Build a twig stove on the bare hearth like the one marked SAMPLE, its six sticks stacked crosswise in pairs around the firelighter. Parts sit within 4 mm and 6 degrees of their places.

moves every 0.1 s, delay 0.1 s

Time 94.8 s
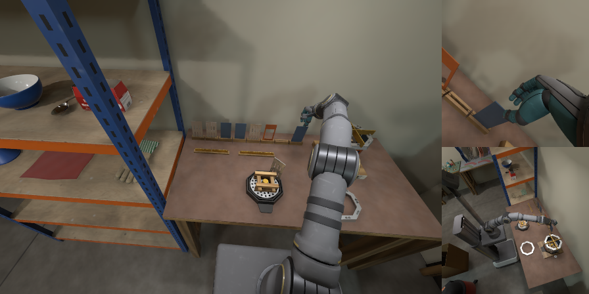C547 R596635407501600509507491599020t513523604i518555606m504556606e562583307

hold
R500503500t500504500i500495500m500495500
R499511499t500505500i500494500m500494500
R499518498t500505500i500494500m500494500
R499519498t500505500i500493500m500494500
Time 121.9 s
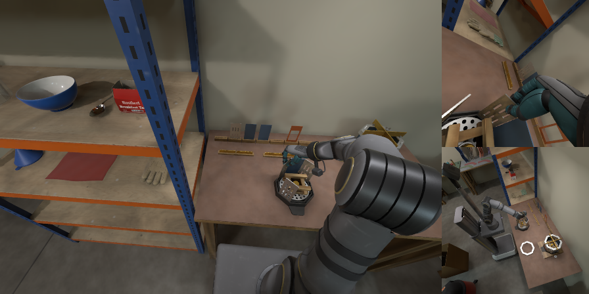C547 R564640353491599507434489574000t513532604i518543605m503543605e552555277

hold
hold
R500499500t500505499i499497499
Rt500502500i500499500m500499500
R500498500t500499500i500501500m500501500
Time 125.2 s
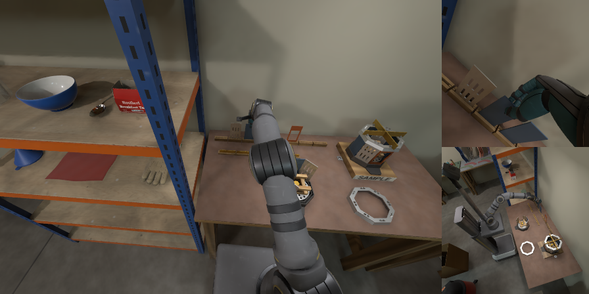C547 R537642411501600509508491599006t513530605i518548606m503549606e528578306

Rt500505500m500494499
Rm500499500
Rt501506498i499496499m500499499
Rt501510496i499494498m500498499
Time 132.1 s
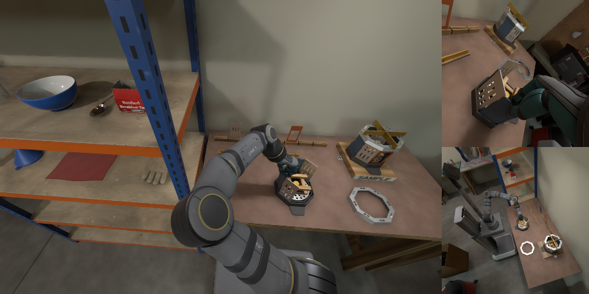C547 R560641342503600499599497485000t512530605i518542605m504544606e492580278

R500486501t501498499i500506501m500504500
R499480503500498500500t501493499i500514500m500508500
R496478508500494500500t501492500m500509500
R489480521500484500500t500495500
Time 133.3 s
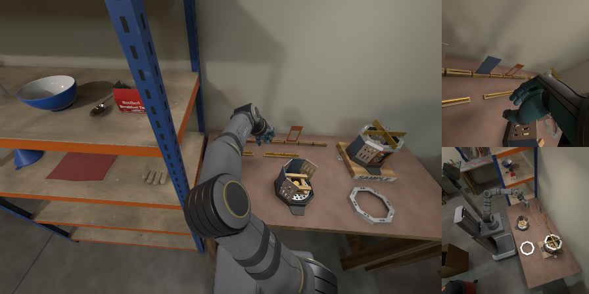C547 R540630376505600503579494561020t513523605i517556605m504555605e501573281

R472500550502466500500
R473500550502466500500
R473500549502466500500
R473501549502466500500
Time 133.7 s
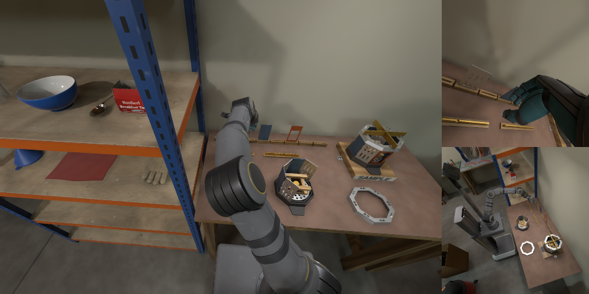C547 R531630392504600506550493586020t513523605i517556605m504555605e507572288

R473503548502467500500
R477510542502473500500
R482516534502480501500
R490514520501489501500
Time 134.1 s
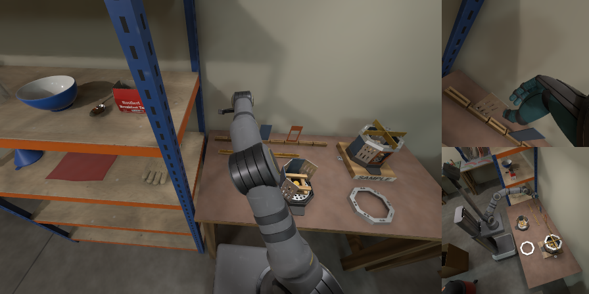C547 R521632409503600508514492599020t513523605i517556605m504556605e517576300

R496508509
hold
hold
hold
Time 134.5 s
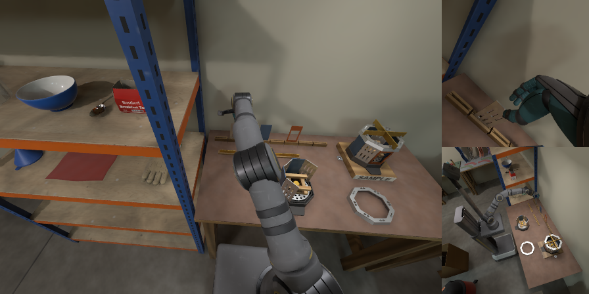C547 R519635413502600509508491599020t513523605i517556605m504556605e520580305

R502508500500500501500t500504500i500498500m500497500
R503517500t500506500i500496500m500495500
R503520500t500506500i500496500m500495500
R501516500t500505500i500495500m500494500
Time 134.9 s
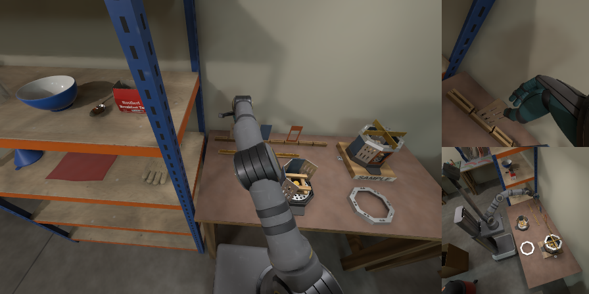C547 R519640413501600509508491599011t513528605i517552605m504551606e520581305

R500509500t500505500i500495500m500494500
Rt500505500i500495500m500494500
Rt500505500i500495500m500494500
Rt500505500i500495500
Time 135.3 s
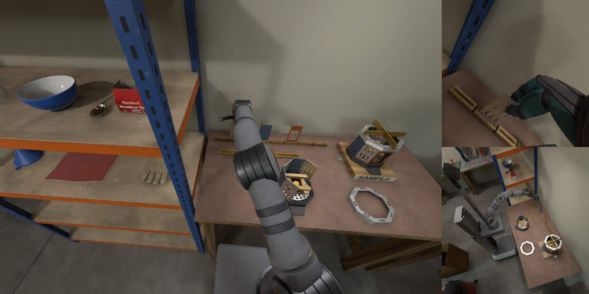C547 R519643413501600509508491599001t513533605i517547605m504546606e520582306

Rt500500499i500495500m500499499
Rt500506498i500498499m500497498
Rt501510496i500496497m500496497
Rt501514495i500495497m500495498
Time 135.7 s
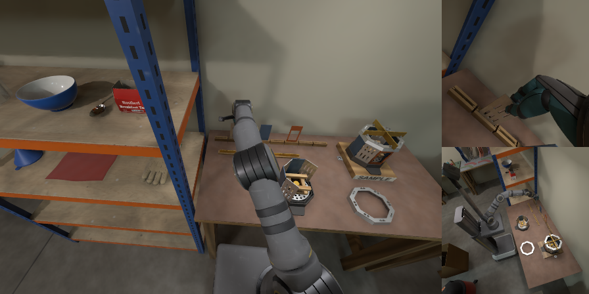C547 R519643413501600509508491599000t513533605i518544606m504544606e520582306

hold
Rt501511496m500495498
hold
Re497501499
Rt501509497i499495498
Ri499496498e493504499
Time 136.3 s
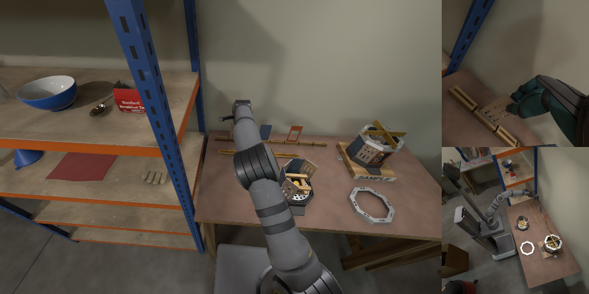C547 R519643413501600509508491599000t513534604i518545605m503545606e519582306

R502498500t501508497
R501490500m500496498
R501480498i500497499
R502469493500498500500
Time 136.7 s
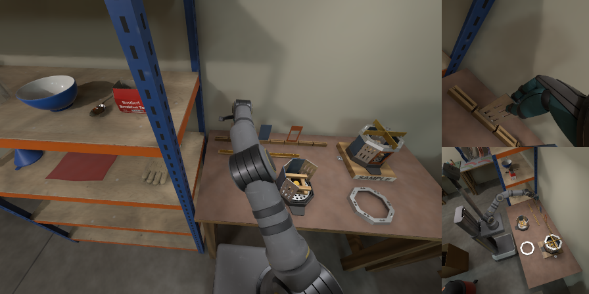C547 R519641413501600509508491599000t513534604i518545605m503544606e518582305

R504462485500497500500t501508498
R507461470500495500500
R509465456500494501500
R511472446500492500500t500507497
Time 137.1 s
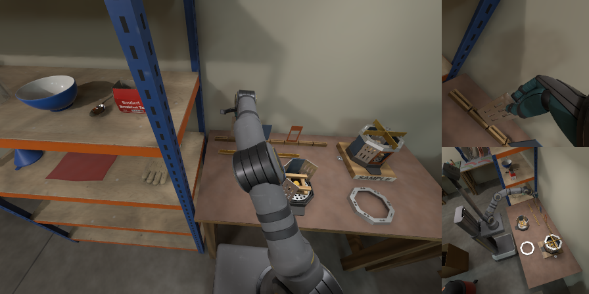C547 R520629408501600509504491599000t513534605i518546605m503544606e519574299

R512478442499492500500
R512483440499492500500
R513484439499492500500
R513485439499492500500
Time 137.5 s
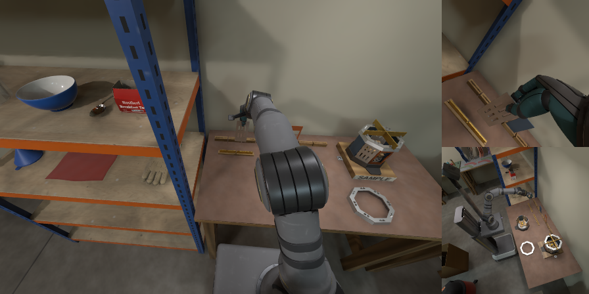C547 R524620387499600510495490599000t513534604i518546605m503544606e527558280

R513485439498492500500
R512486440498492500500
R512486440499492500500e567502446
R513485440499493500500e561511445
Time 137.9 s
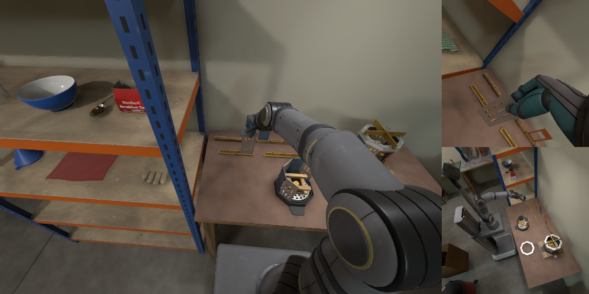C547 R529614362498600509483490598000t513534604i518546605m503544606e552551255

R514484440499493500500
R515483440499493499500
R516483441499492499500
R518484442499492499500
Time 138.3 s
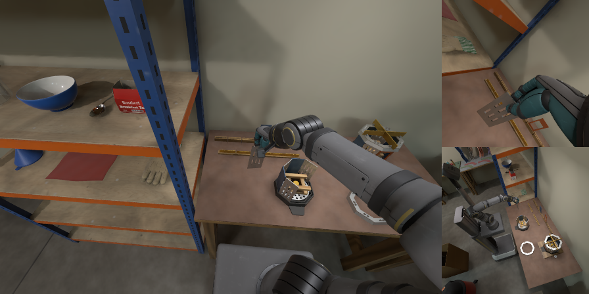C547 R533608339497599510474490596000t513534604i518546605m503544606e569559233

R521484443498492500500
R524483444498492500500e526548456
R528483447498492500500e521549462
R536483454499493500500e517547470
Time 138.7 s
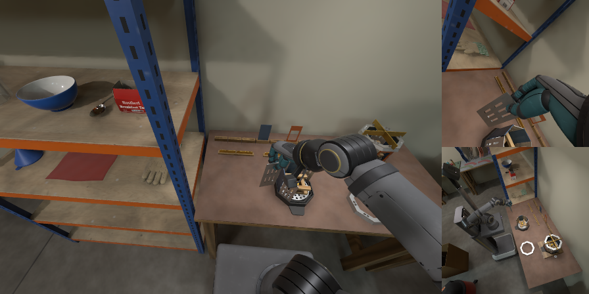C547 R540603321496600509465490593000t513534604i518546605m503544606e576572219

R544484464499493500500e513539480
R552487484498492499500e515523496
R556491504498492499500e517507512
R555499524498492499500e520496524
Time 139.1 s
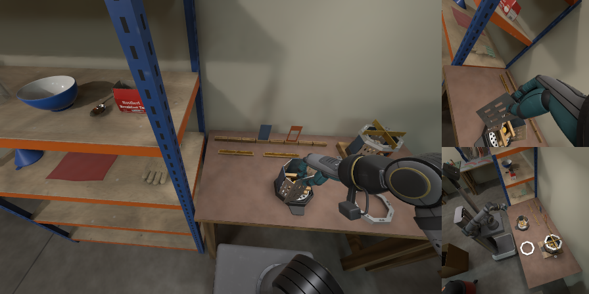C547 R555598307495599509456490589000t513534604i518546605m503544606e582587211

R552506534499493499500e522494530
R548517536500493499500
R543528534500493499500
R536541529500493499500e515504522
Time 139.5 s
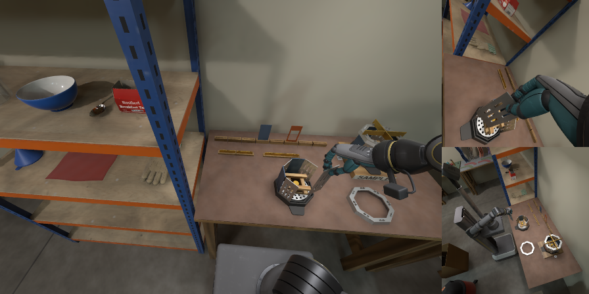C547 R574599316495600507447491584000t513534604i518546605m503544606e591587221

R529549524500493499500e512506516
R521555517500493499500t499507498i499495498e507503510
R515556512500494499500e506504507
R508551507500495499500e503503504
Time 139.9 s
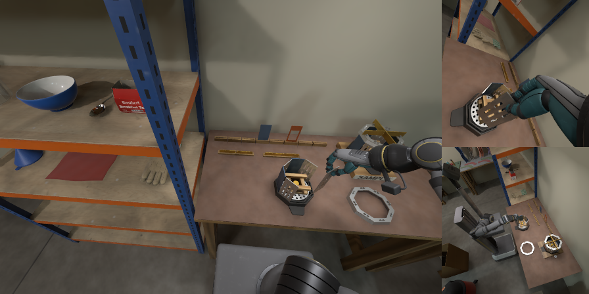C547 R585616325494600506439491579000t513534604i518546605m503544606e596589228

R504541503500497499500e500499502
R502528501e499498501
R501517501e500499500
R500508501500500500500
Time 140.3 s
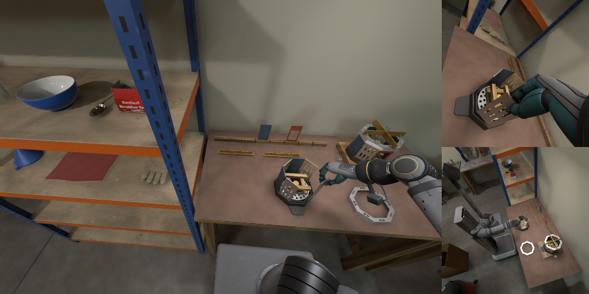C547 R587633327494600506435492576000t513534605i517545605m503544606e596589229

hold
hold
hold
R500500501500498499500
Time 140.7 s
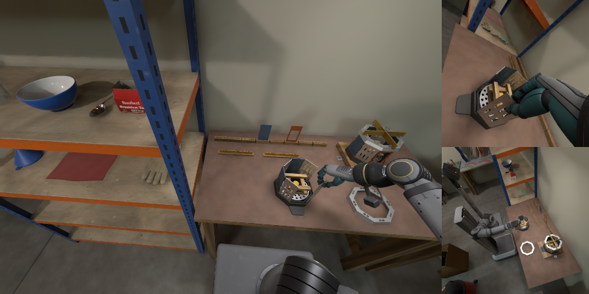C547 R587635327494600506435492576000t513534605i517545605m503544606e597590229

R499500502500496499500
R499501503501494499500
R498501504501492499500
R498501503500492499500
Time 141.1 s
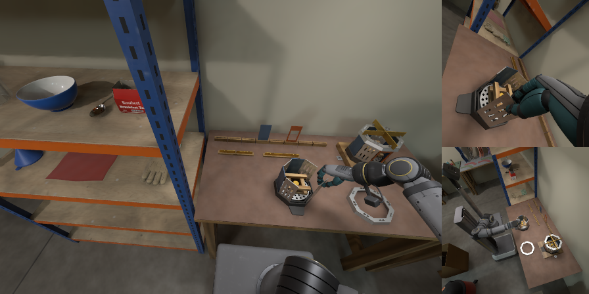C547 R587635327495600506432492573000t513534605i517545605m503544606e598590230

R498501503500493499500
R498502502500496499500
R499504501
R499505501
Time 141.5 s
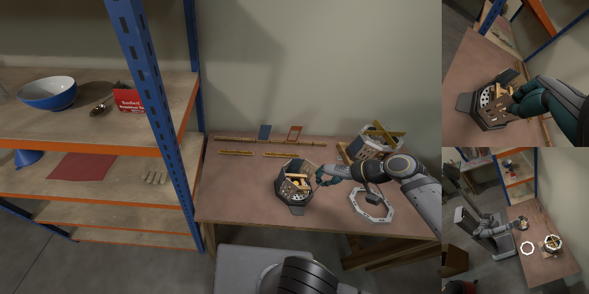C547 R586636328496600506425493566000t513534605i517545605m503544606e599592233

R500506501e498495501
R500506501e497493501
R500506500e497493501
R500506500e498496501
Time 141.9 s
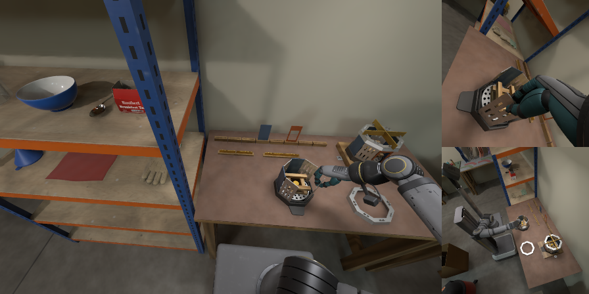C547 R586638328496600506425493566000t513534605i517545605m503544606e598590233

R500506501
R500506501
R500506501
R500505500
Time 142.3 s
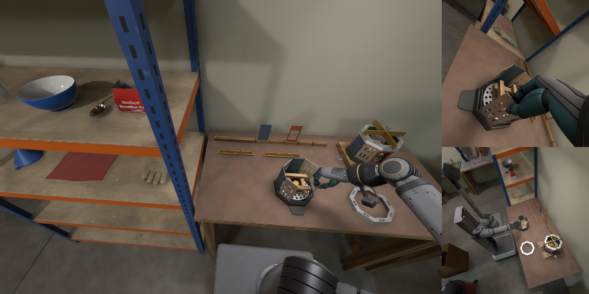C547 R586640328496600506425493566000t513534605i517545605m503544606e598589233

hold
hold
Ri500496499
R500500501t500503499i500498499m500499499
R500499501t500499500i500500499m500501500
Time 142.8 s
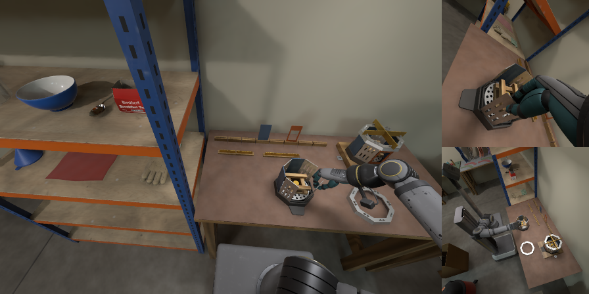C547 R586641328496600506425493566000t512534605i517545605m503544605e598590233

R500498501i500501500
R500496501t500498500i500502500m500502500
R500491501t500498500i500502500m500502500
R499486501t500497500i500503500m500504500
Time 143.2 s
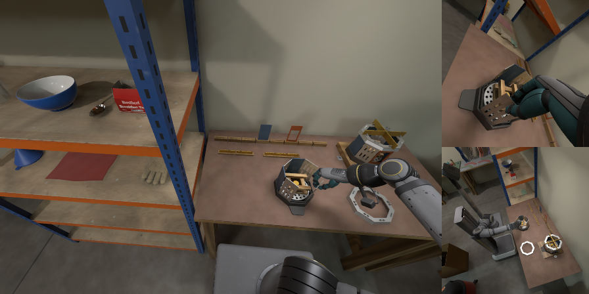C547 R586640328496600506425493566002t513532605i517547605m503545605e598589233

R498480504500501500500t500492500i500509501m500510500
R496477511500503500500i500507501
R490479526500508500500
R484485541500514500500i500501500
